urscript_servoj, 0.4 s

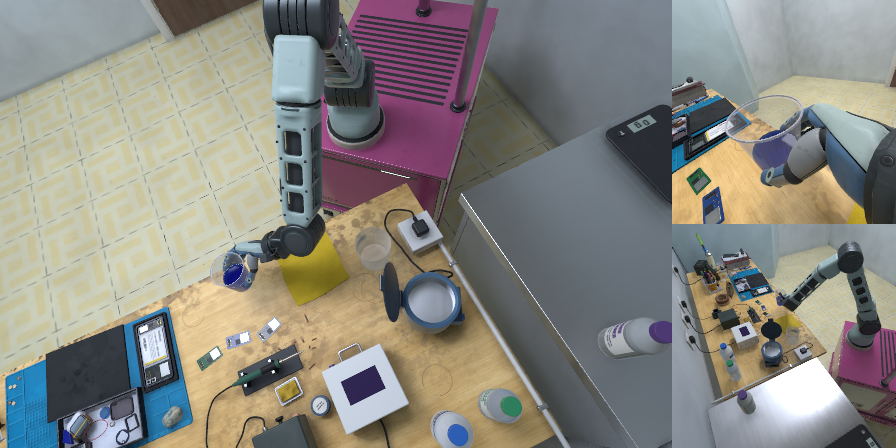R joints -11 24 -1 120 95 -56 23, 873 -137 94, 75 -25 -61, -31 -95 0, 55, tips 12 5 105, 18 74 105, 3 72 106, -10 69 102, -23 71 92. Camera 994 288 959, -33 -26 -91, -35 93 -14
servoj([-0.1842, 0.4169, -0.0224, 2.0955, 1.6498, -0.9698, 0.3936])
rq_move(80)
set_thumb([0.012, 0.005, 0.105])
set_index([0.018, 0.074, 0.105])
set_middle([0.003, 0.072, 0.106])
set_ring([-0.010, 0.069, 0.102])
set_little([-0.023, 0.071, 0.092])

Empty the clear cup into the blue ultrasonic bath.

servoj([-0.1843, 0.4092, -0.0209, 2.0897, 1.6586, -0.9726, 0.3783])
rq_move(126)
set_thumb([0.014, 0.023, 0.104])
set_index([0.018, 0.064, 0.105])
set_middle([0.003, 0.065, 0.105])
